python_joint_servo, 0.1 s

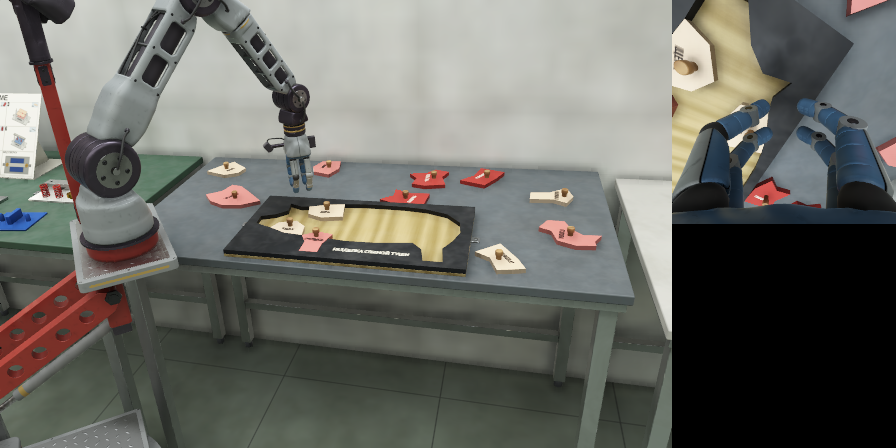R joints -17 35 111 0 33 -63, 768 152 82, 2 0 -100, 18 98 1, 30, tips 18 -23 147, 18 23 147, -18 23 147, -18 -23 147. Torso joints 443. Base. Camera 245 -1328 739, 35 82 -45, 91 -42 -6
arm.servo_j([-0.294, 0.618, 1.937, 0.000, 0.570, -1.092])
arm.gripper.move(0.030)
arm.move_thumb(0.018, -0.023, 0.147)
arm.move_index(0.018, 0.023, 0.147)
arm.move_middle(-0.018, 0.023, 0.147)
arm.move_ring(-0.018, -0.023, 0.147)
torso.move(0.443)
base.move(0.000, 0.000, 0.000)

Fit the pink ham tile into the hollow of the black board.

arm.servo_j([-0.414, 0.590, 2.002, 0.017, 0.535, -1.109])
arm.gripper.move(0.029)
arm.move_index(0.018, 0.022, 0.147)
arm.move_ring(-0.018, -0.022, 0.147)
